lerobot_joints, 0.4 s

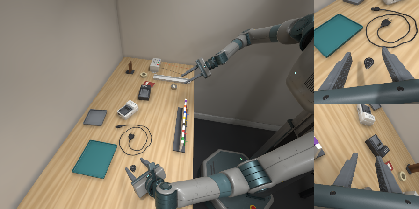R joints 23 65 -53 129 8 -48 -157, 579 -297 199, 78 22 -58, 56 -66 51, 42. L joints 29 9 20 67 48 -75 110, 768 300 86, 59 -56 -58, -69 -73 0, 70. Torso joints 869. Base. Camera 643 593 802, 9 -71 -70, -99 -17 4
{"right_j1.pos": 22.5, "right_j2.pos": 64.9, "right_j3.pos": -53.0, "right_j4.pos": 128.8, "right_j5.pos": 8.4, "right_j6.pos": -48.3, "right_j7.pos": -157.1, "right_grip.pos": 33, "left_j1.pos": 28.7, "left_j2.pos": 8.9, "left_j3.pos": 20.5, "left_j4.pos": 67.3, "left_j5.pos": 47.8, "left_j6.pos": -75.1, "left_j7.pos": 110.4, "left_grip.pos": 55, "t1.pos": 868.8, "forward.pos": 0.0, "left.pos": 0.0, "turn_left.pos": 0.0}

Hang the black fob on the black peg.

{"right_j1.pos": 25.2, "right_j2.pos": 66.7, "right_j3.pos": -56.6, "right_j4.pos": 126.5, "right_j5.pos": 6.7, "right_j6.pos": -45.0, "right_j7.pos": -160.3, "right_grip.pos": 33, "left_j1.pos": 28.7, "left_j2.pos": 8.9, "left_j3.pos": 20.5, "left_j4.pos": 67.3, "left_j5.pos": 47.8, "left_j6.pos": -75.1, "left_j7.pos": 110.3, "left_grip.pos": 55, "t1.pos": 869.0, "forward.pos": -0.1, "left.pos": 0.0, "turn_left.pos": 0.0}
